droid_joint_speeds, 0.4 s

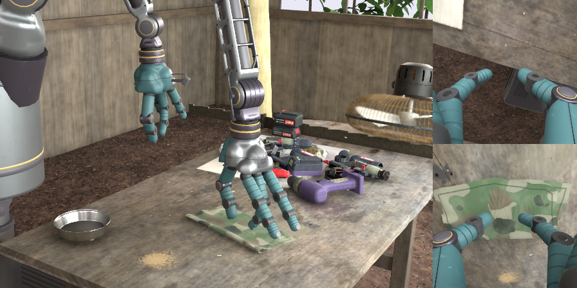R joints 40 53 -33 102 57 18 -3, 307 -723 40, 0 -1 -100, -30 -95 1, 59, tips 0 -45 232, 37 164 207, 0 42 234, -37 164 207. L joints -48 68 -6 103 -21 21 83, 467 -293 175, 4 -5 -100, -95 -31 -2, 56, tips 0 43 232, 37 -164 207, 0 -41 234, -37 -164 207. Torso joints 135. Camera -1033 -1492 718, 80 52 -29, 55 -84 2

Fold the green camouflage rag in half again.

[0.01, 0.01, 0.00, -0.01, 0.01, 0.00, 0.01, 0.71, 0.000, 0.000, 0.000, 0.000, 0.000, 0.000, 0.000, 0.000, 0.000, 0.000, 0.000, 0.000, 0.00, 0.00, 0.00, 0.00, 0.00, 0.00, 0.00, 0.72, 0.000, 0.000, 0.000, 0.000, 0.000, 0.000, 0.000, 0.000, 0.000, 0.000, 0.000, 0.000, 0.000]
